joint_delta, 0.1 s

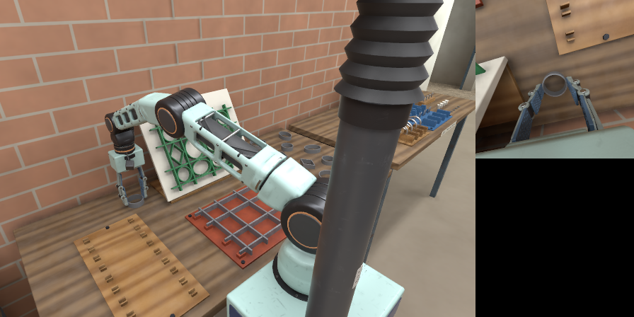R joints -12 65 -10 49 10 66 4, 699 93 35, 1 0 -100, 0 100 0, 57. Torso joints 382. Base. Camera -186 391 650, 66 -59 -48, -67 -75 0

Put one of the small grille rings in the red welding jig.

R499489500507499504500492 B500500500
